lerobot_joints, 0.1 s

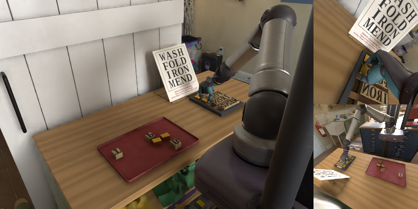R joints 60 62 25 79 24 15 -74, 563 -368 36, 3 -3 -100, 100 -4 3, 18, tips 16 24 124, 15 70 125, 6 45 63, -10 43 55, -22 42 51. Torso joints 748. Base. Camera -162 502 636, 70 -52 -49, -62 -79 -3
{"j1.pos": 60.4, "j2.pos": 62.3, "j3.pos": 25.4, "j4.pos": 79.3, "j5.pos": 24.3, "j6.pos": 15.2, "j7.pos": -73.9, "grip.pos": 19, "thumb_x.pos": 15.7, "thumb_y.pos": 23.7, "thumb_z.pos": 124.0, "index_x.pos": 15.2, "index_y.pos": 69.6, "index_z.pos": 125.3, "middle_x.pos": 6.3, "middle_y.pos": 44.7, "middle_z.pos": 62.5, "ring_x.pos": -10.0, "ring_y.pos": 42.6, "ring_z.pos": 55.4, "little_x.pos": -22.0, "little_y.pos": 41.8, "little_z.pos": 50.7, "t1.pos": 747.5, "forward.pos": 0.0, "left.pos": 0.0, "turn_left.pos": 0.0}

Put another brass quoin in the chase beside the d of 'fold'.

{"j1.pos": 58.7, "j2.pos": 62.1, "j3.pos": 23.5, "j4.pos": 78.4, "j5.pos": 23.8, "j6.pos": 16.1, "j7.pos": -72.1, "grip.pos": 18, "thumb_x.pos": 15.7, "thumb_y.pos": 22.6, "thumb_z.pos": 124.0, "index_x.pos": 15.2, "index_y.pos": 70.6, "index_z.pos": 125.3, "middle_x.pos": 6.3, "middle_y.pos": 44.7, "middle_z.pos": 62.4, "ring_x.pos": -10.5, "ring_y.pos": 42.1, "ring_z.pos": 55.6, "little_x.pos": -21.6, "little_y.pos": 41.8, "little_z.pos": 50.6, "t1.pos": 747.9, "forward.pos": -0.1, "left.pos": -0.2, "turn_left.pos": 0.0}
